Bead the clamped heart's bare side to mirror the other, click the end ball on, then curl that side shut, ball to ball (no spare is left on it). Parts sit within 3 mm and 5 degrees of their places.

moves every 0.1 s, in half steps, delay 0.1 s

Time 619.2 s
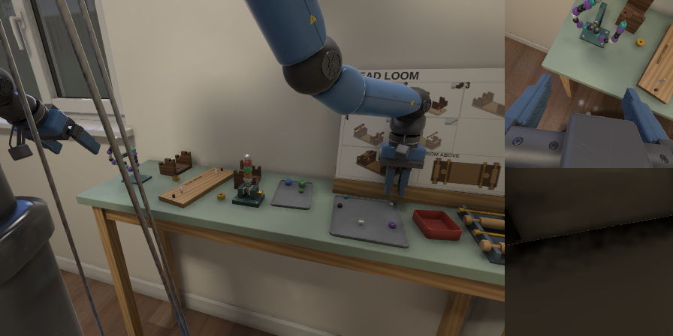C522 R591585407500600500594500467020e524501370 L388549411507573568599500489094e363506294

R496526497
R499524498
R499522498
R500518500
R500510500
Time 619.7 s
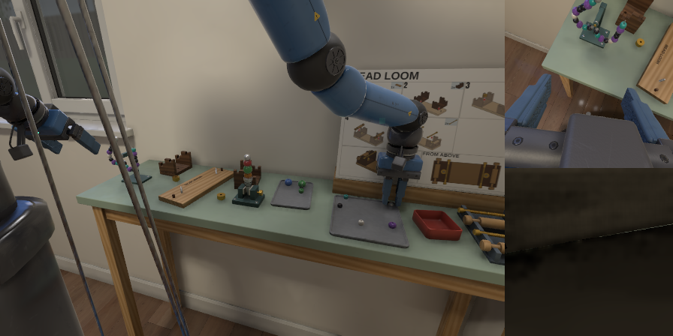C522 R590591406500600500594500467020e526500371 L388549411507573568599500489094e363506294

hold
hold
R500500500500500500480
hold
hold
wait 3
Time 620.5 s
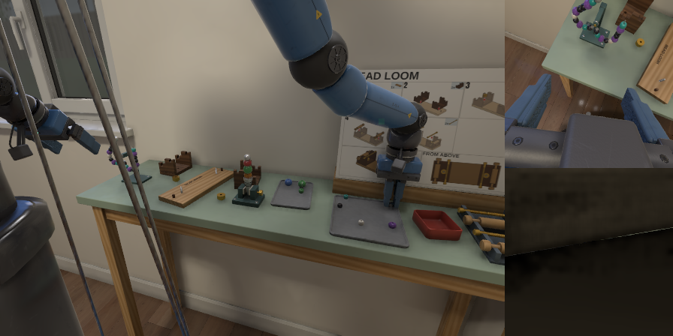C522 R590592406500600500594500467011e527500371 L388549411507573568599500489094e363506294

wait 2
R500494500
R500484500
R496462500
R491440500
R487420502
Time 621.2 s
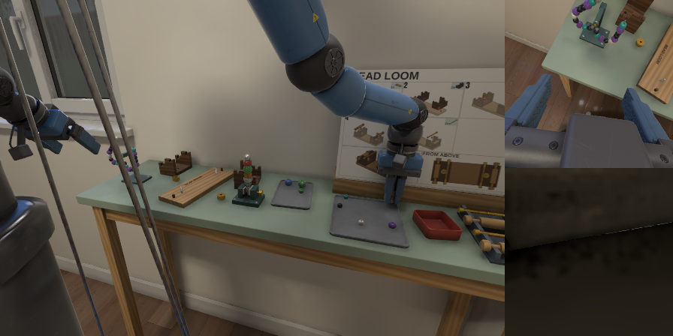C522 R590586407500600500594500467011e522503369 L388549411507573568599500489094e363506294

R482404505
R474400506
R464404509
R445416516
R426434522500498500500
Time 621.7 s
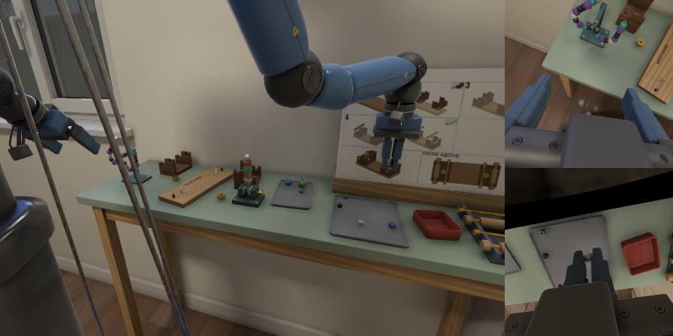C522 R582560408501600500594500467011e513508366 L388549411507573568599500489094e363506294

R408460526498496501500
R399482531499496503500
R397494532
R397498531501496502500
R397500531
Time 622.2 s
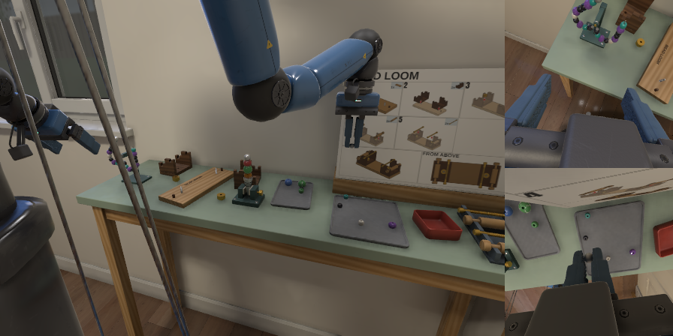C522 R556552416500600500595500470011e498513363 L388549411507573568599500489094e363506294

R397500531500496500500
R398500529
R398500529501496502500
R398500529
R395500528501498502500
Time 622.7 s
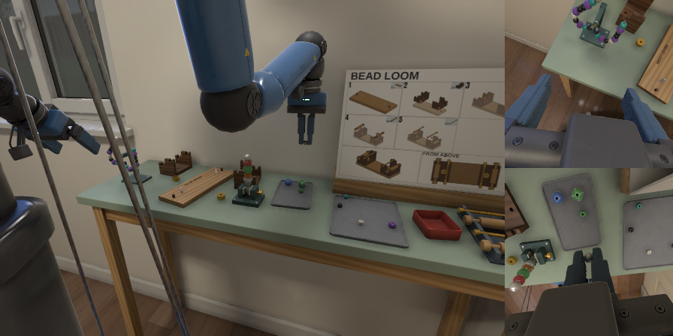C522 R528552425501600500596499473011e488515358 L388549411507573568599500489094e363506294

R395500526499496503500
R396498525
R397500523501498502500
R395500523501498502500
R395500523500498500500
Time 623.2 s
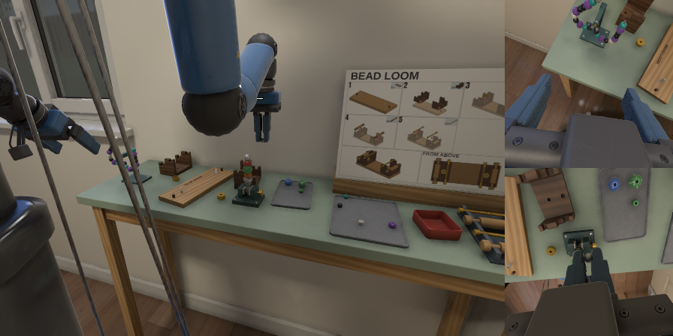C522 R500552431500600500597500475011e483516357 L388549411507573568599500489094e363506294

R394500522500496500500
R394500520501496502500
R395500519501496502500
R396502521499496503500
R394500522499496503500
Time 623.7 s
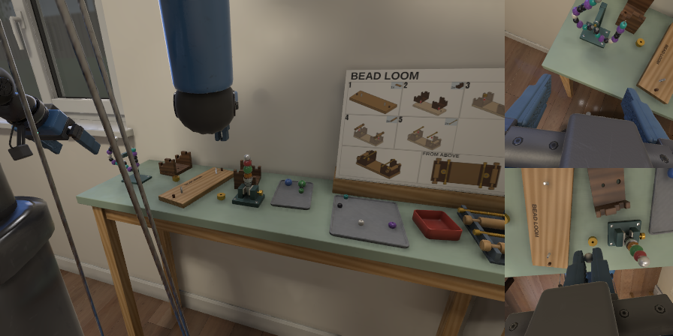C522 R471552437501600500598499479011e478515361 L388549411507573568599500489094e363506294

R394500520501496502500
R393500518501496502500
R393500518500496500500
R394500517500496500500
R394500517501496502500
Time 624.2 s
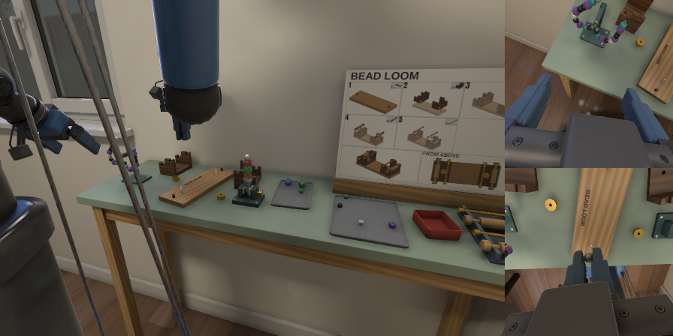C522 R438552442501600500599499483011e469512371 L388549411507573568599500489094e363506294

R394500517501496502500
R396500516
R403500515501498502500
R417500513501496502500
R435498508
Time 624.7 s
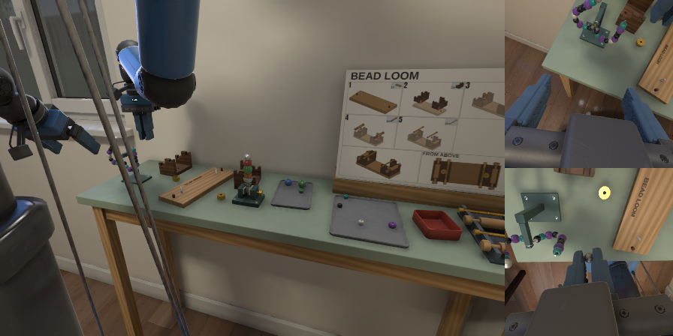C522 R413553446501600500599499485011e456505381 L388549411507573568599500489094e363506294

R460498505
R481500503
R494500501
hold
hold
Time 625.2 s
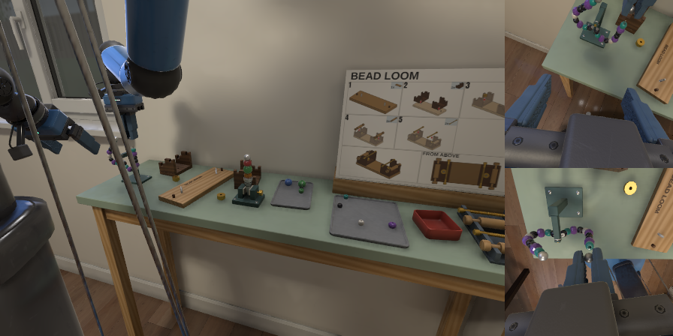C522 R405553447500600500599500486011e453503383 L388549411507573568599500489094e363506294

hold
R500512500
R501522497
R501520497
R500514500
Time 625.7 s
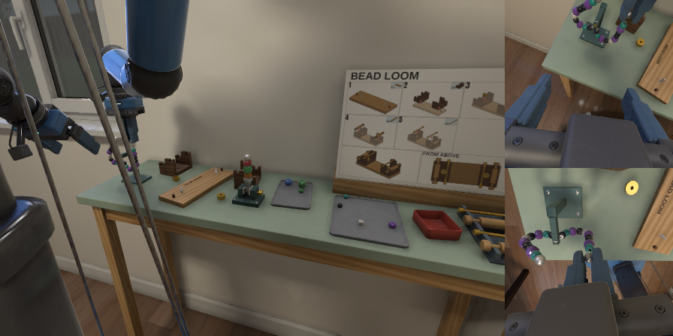C522 R406556447500600500599500486011e453504383 L388549411507573568599500489094e363506294

R500510500
R500508500
R500508500
R500506500
hold
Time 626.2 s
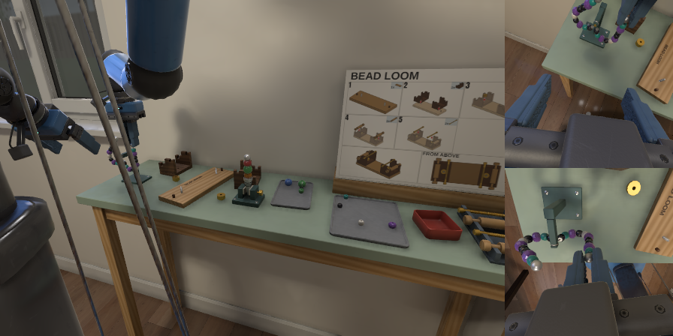C522 R405558447500600500599500486011e453504383 L388549411507573568599500489094e363506294

hold
R500502500
R500500500498500501510
R500500500500500500508
hold
hold
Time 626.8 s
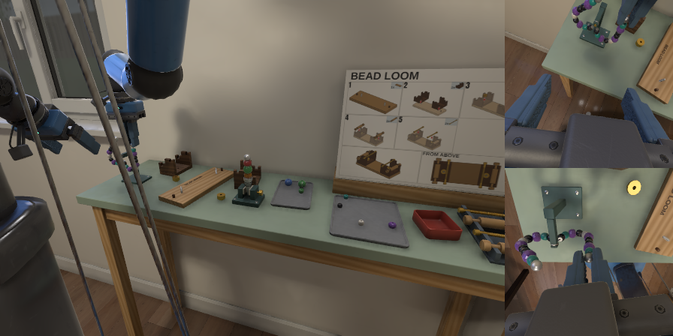C522 R405558447500600500599500486013e453504383 L388549411507573568599500489094e363506294

hold
R500498500
R500496500
R500488500
R502478499
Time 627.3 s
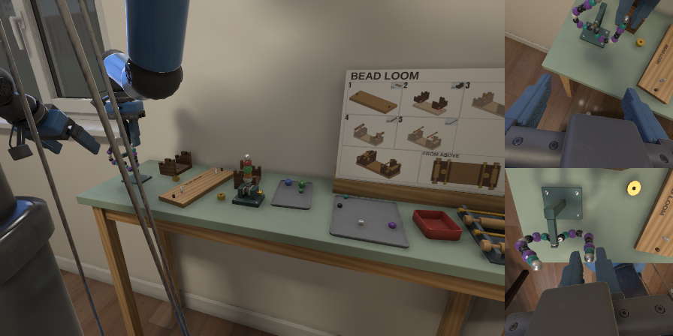C522 R405558447500600500599500486019e453504383 L388549411507573568599500489094e363506294

hold
R500496500
hold
R500498500500500500480
hold
hold
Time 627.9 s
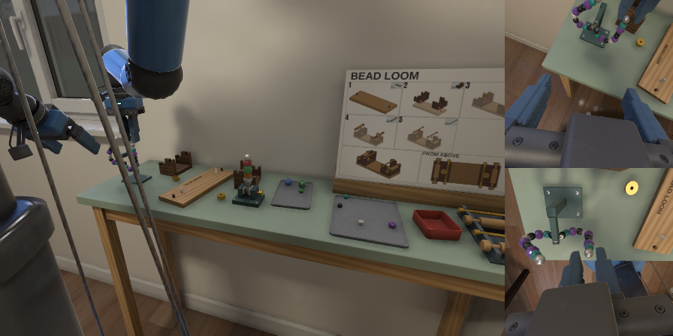C522 R406555447500600500599500486019e453504383 L388549411507573568599500489094e363506294

hold
hold
hold
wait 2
R500504500
R500508500
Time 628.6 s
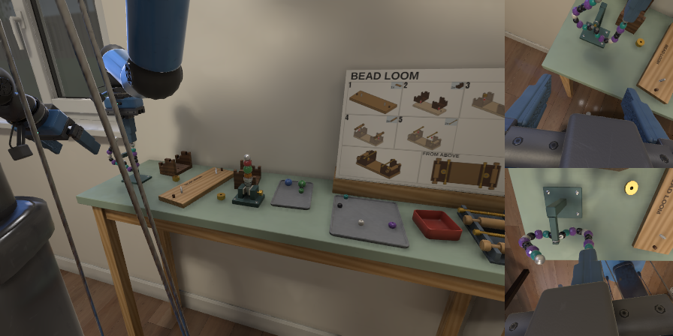C522 R406555447500600500599500486000e453504383 L388549411507573568599500489094e363506294

R500510500
R500510500
R500510500
R500514500
R500518500
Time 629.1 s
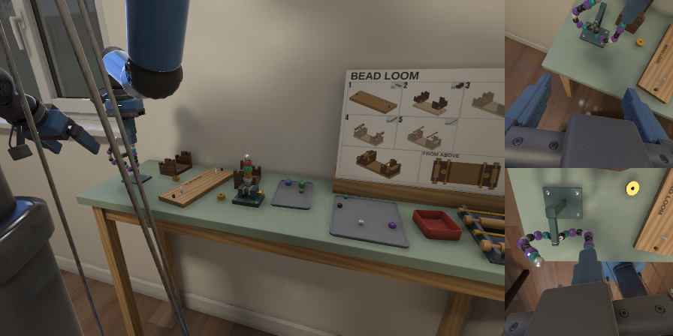C522 R406556447500600501599500486000e453504383 L388549410507573568599500489094e363506294

R500522500
R502526499497500499500
R502528499
hold
hold
